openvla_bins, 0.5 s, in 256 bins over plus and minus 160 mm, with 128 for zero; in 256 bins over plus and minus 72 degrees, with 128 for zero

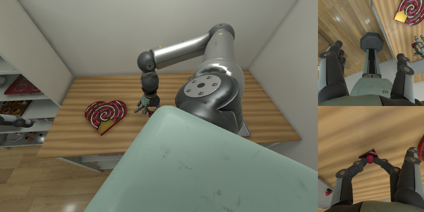R -43 31 691, -2 58 81, -97 -20 12, 13, tips 0 -18 145, 23 89 140, 0 13 146, -23 87 140. L -333 89 229, 0 58 81, 50 -71 51, 126, tips 0 76 145, 23 -74 147, 0 -74 147, -23 -74 147. Base. Head -60 54. Camera 1464, 0 -58 -81

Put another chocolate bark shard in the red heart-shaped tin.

36 148 114 128 114 107 1 128 128 128 128 128 128 128 128 128 128 128 128 128 128 128 128 128 128 255 128 128 128 128 128 128 128 128 128 128 128 128 128 128 128 128 128
